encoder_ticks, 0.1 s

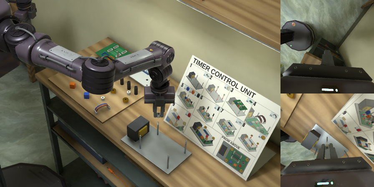R joints 101 90 -114 87 -76 1 50, 372 -558 126, 0 0 -100, 61 -79 0, 15. L joints 110 49 -128 107 -64 6 -108, 454 250 137, 0 0 -100, 96 29 0, 0. Torso joints 762. Base. Camera -636 -1239 1307, 59 45 -66, 61 -80 0
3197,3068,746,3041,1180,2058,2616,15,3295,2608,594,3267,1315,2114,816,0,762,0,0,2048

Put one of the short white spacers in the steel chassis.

3187,3064,741,3037,1195,2058,2616,0,3295,2608,594,3267,1315,2114,816,0,762,0,0,2048
